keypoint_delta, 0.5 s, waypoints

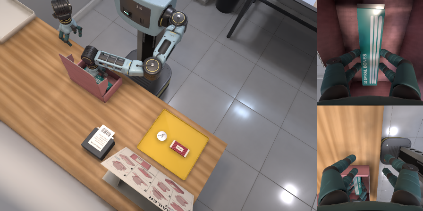R -366 1073 829, 0 100 0, 56 0 83, 61, tips 18 -39 131, 19 39 131, -19 39 131, -19 -38 131. L -232 1179 646, 1 100 0, -57 0 -82, 40, tips 19 28 131, 19 -28 130, -19 -28 130, -19 28 131. Base. Camera 1215, 9 92 38, 99 -10 0

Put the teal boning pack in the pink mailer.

R500500499498500496503500504t500499500i500500500m500500500r500500500 L500505499507500512491501488t500491498i500515496m500513497r500487497 B500500500
